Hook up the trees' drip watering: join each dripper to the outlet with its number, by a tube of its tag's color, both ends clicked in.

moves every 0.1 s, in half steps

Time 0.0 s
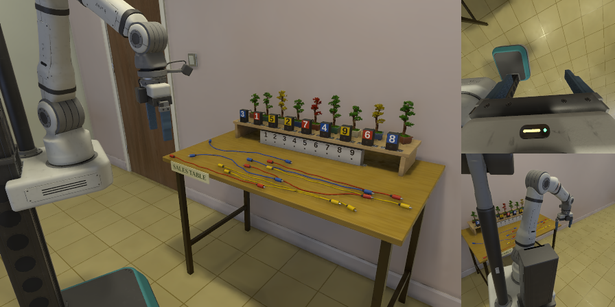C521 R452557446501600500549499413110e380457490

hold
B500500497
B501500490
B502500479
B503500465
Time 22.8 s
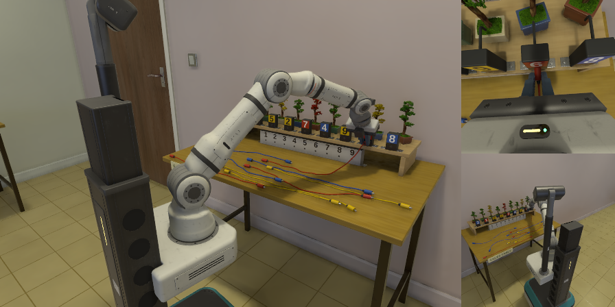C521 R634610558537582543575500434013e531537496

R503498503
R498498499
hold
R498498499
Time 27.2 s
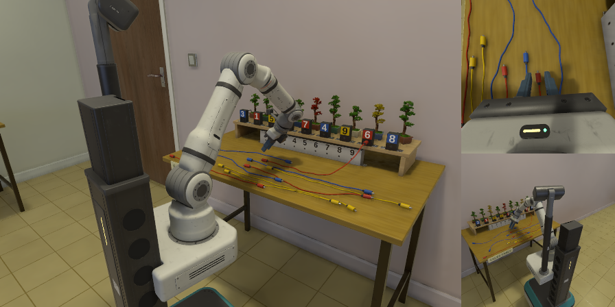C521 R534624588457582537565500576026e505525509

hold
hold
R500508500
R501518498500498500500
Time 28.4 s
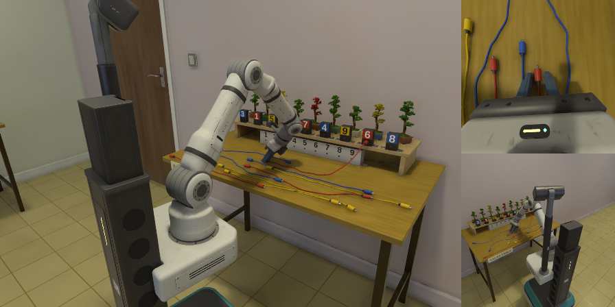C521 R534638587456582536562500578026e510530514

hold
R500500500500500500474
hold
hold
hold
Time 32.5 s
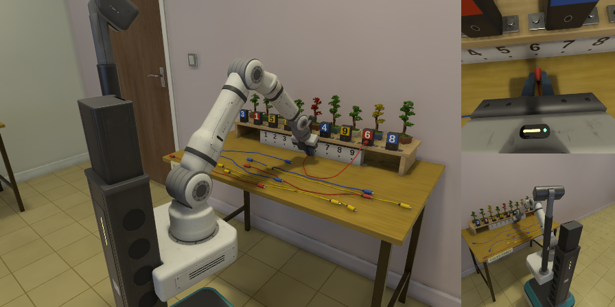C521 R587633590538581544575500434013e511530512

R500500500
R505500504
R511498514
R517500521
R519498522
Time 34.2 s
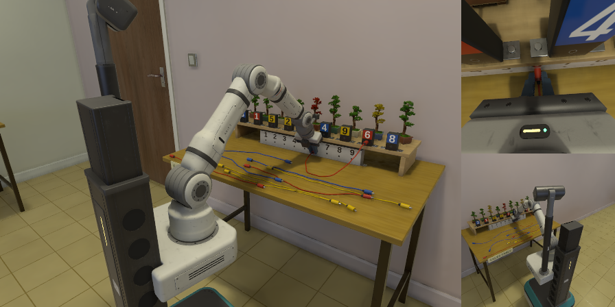C521 R592633596538582542575500434013e514535516

R506500507503500497500
R502500501
R498500499
R499500497
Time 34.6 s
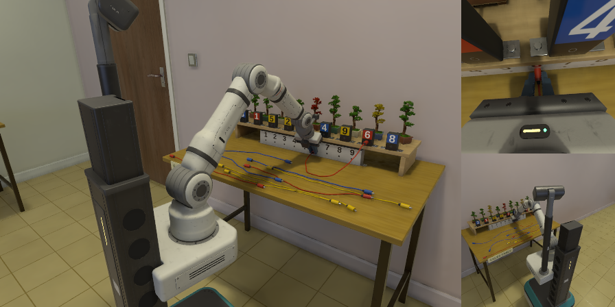C521 R592633596538581543575500434013e514534516

R499500497500500500500
hold
hold
R499500497500500500513
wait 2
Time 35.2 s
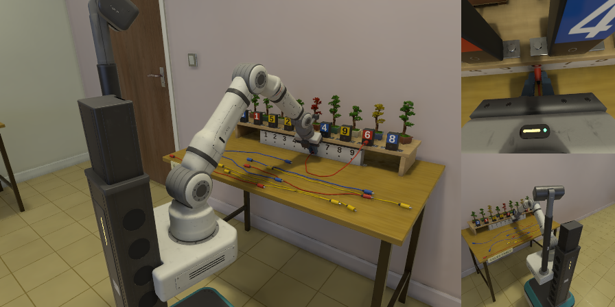C521 R592633596538581544575500434013e514534516

hold
hold
hold
hold
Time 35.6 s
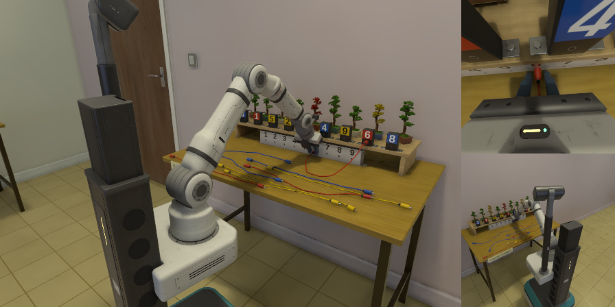C521 R592633596538581544575500434026e514534516

R498500499
R498498499
R494488495
R486476487
R467462476500496500500
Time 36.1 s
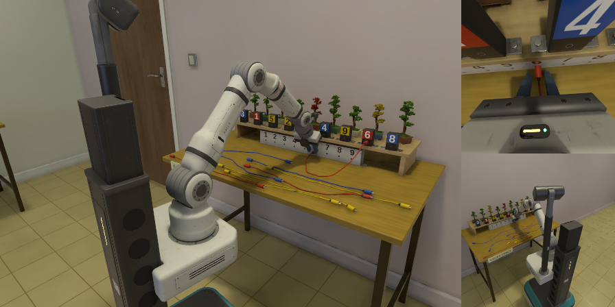C521 R590630594538581544575500434026e512532514

R447456472500494500500
R420468479500490500500
R397484495499486502500
R388496520497484501500
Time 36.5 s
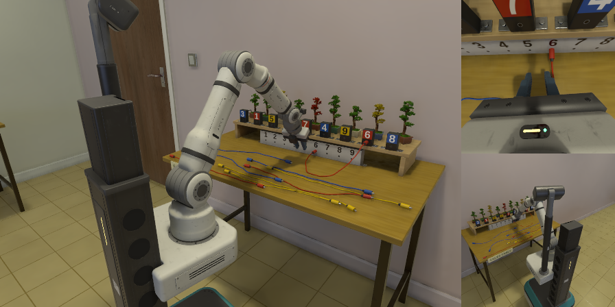C521 R573625591535582546580500440026e503523508

R390496540498484499500
R392496554500484500500
R394496560500484500500
R395494562500484500500
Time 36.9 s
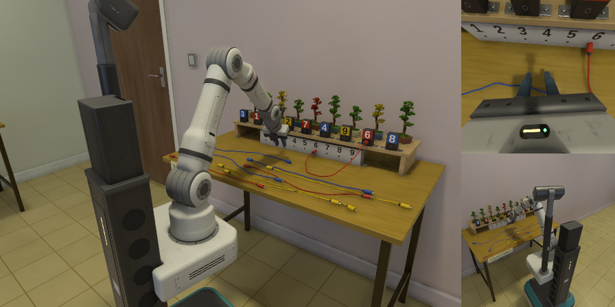C521 R551624602530581550586499449026e494520510

R395496562499486502500
R398496561499486502500
R398496561500484500500
R397496563500484500500
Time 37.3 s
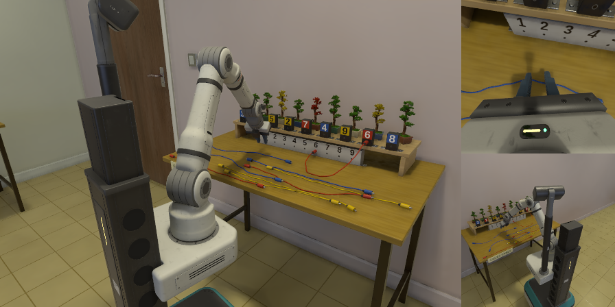C521 R531623614525582552591499458026e486520514

R395496562502484501500
R395496562502484501500
R396496560500484500500
R397496563499484502500
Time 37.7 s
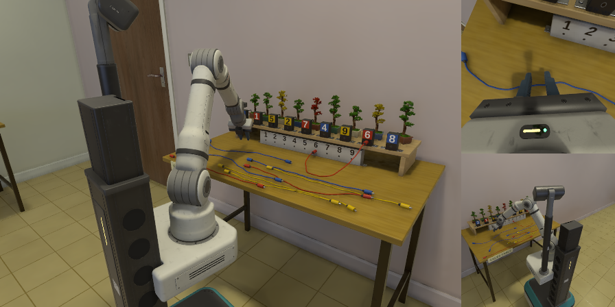C521 R509622627519582554595499468026e479522519

R395496562499484502500
R395496562500486500500
R395494562500486500500
R398496561500484500500
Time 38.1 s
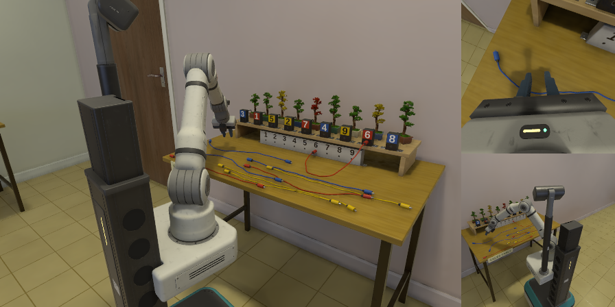C521 R488621639513582555597500478026e472525526

R399496562502484501500
R400496566502484501500
R405496573500484500500
R432500581500484500500
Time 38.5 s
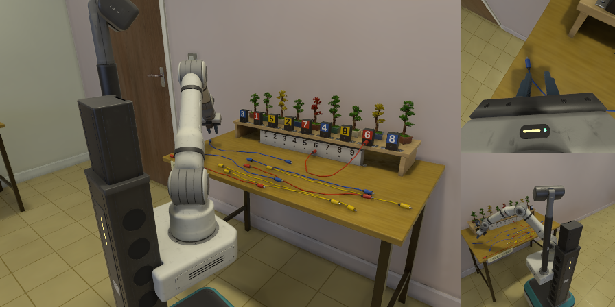C521 R469621653507582556599499489026e465531534

R460504583500486500500
R485514561501490503500
R496520533501492503500
R501514512
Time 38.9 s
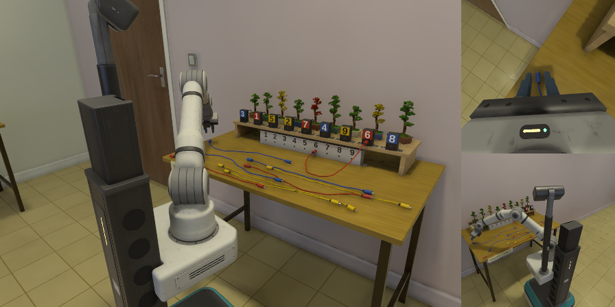C521 R465624663502582557600500495026e464540543

hold
hold
hold
hold
R500508500
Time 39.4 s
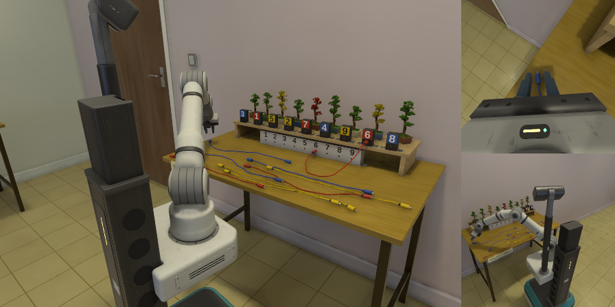C521 R465624664502582557600500496026e464541544

R500516500
R498534499
R497544497501498498500
R495550496
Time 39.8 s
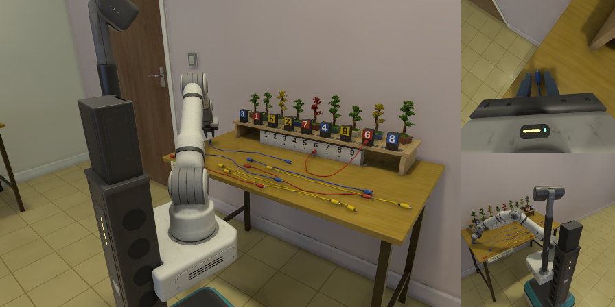C521 R465631663502582557600500496026e464543545

R496544498
R500532500
R500522500
R501512498
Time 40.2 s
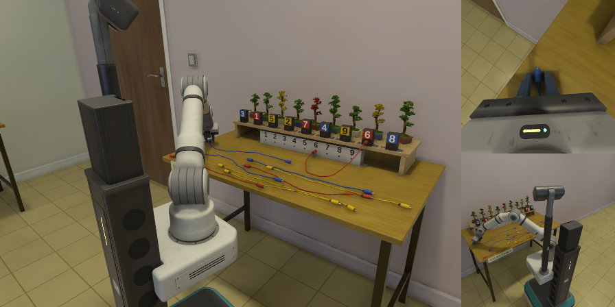C521 R465637663502582558600500496026e464545547

hold
hold
R500500500500500500474
hold
hold
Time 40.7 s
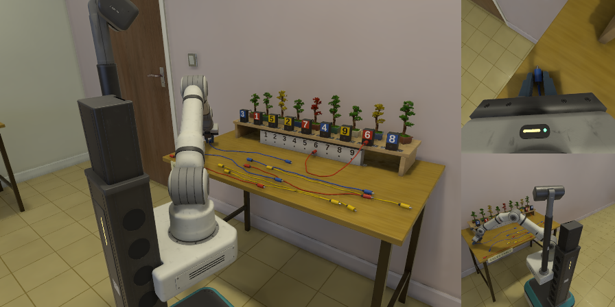C521 R465638663502582558600500497016e464546547

hold
hold
hold
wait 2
R500488500
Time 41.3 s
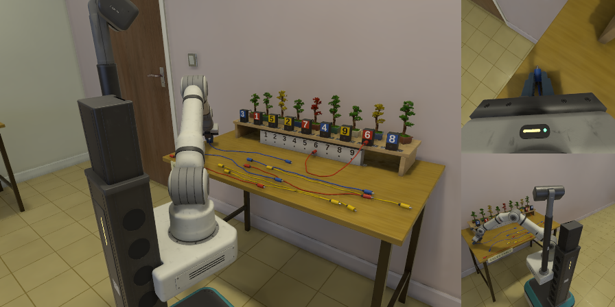C521 R465638663502582558600500497013e464546547

R503470499500504500500
R512440497500510500500
R527422495500518500500
R551420488500530500500
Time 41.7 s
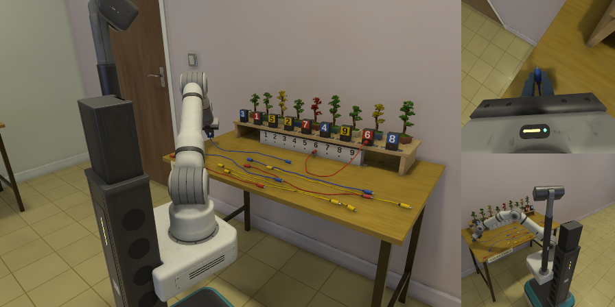C521 R467628663506582557600500490013e464542544

R571430484500538500500
R581438482500542500500
R583440483500542500500
R584448485499542497500
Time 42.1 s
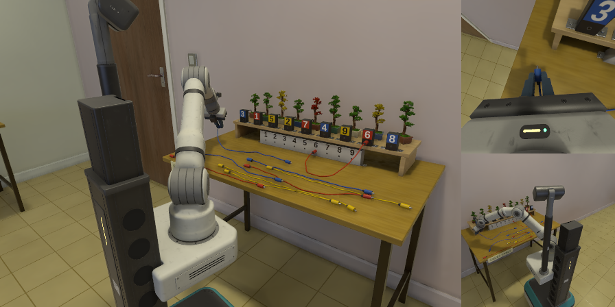C521 R482615659520582554593501464013e467537540

R585458492499542497500
R582476502501540498500
R580492512500536500500
R561504516500526500500
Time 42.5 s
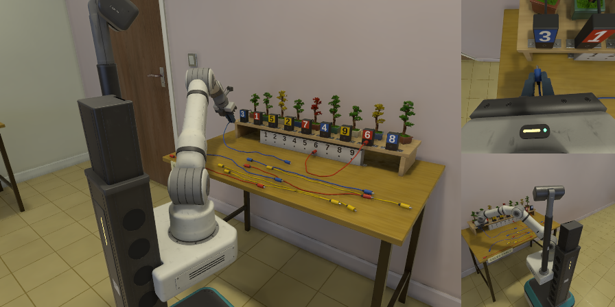C521 R499609659534582546580500440013e471540542

R539510516500516500500
R518508508501508498500
hold
hold
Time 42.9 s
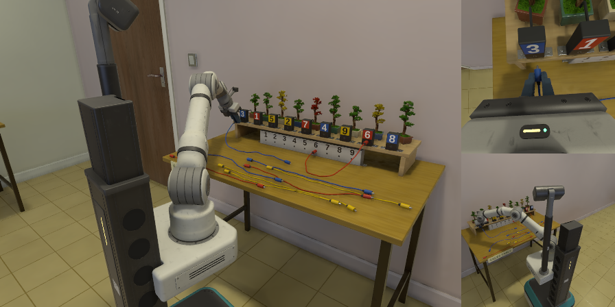C521 R504611662538582543575500434013e472544546

hold
hold
R505500509
R511498518
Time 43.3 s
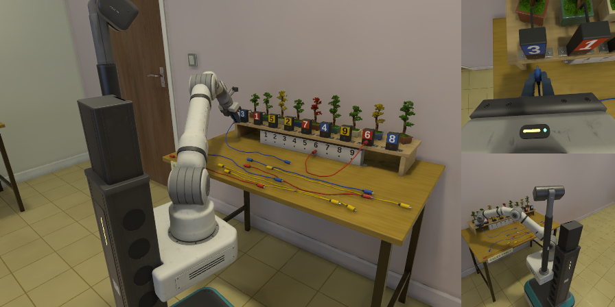C521 R505610663538582543575500434013e472544546

R517500525
R517500525502498501500
R515500520
R513500515
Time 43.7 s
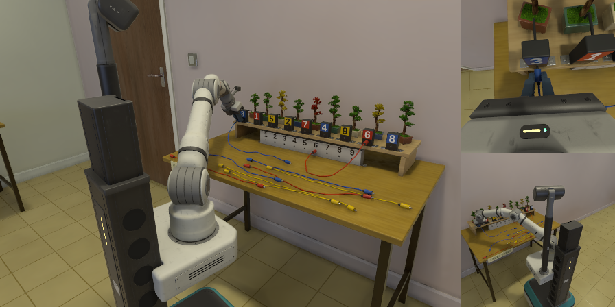C521 R507610666537582543575500434013e474550549

R513500515
R516500518503500497500
R521500522506500496500
R521500522
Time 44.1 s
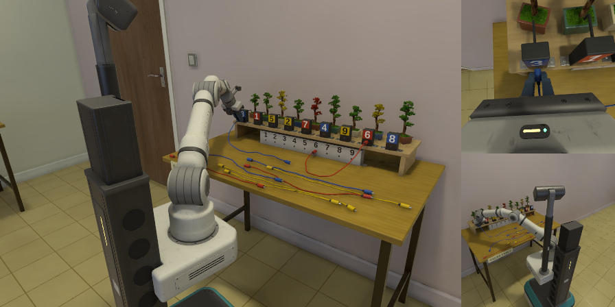C521 R508610667538583542575500434013e475552551

R522500525506498496500
R523500526
hold
R519500522
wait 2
R520500524
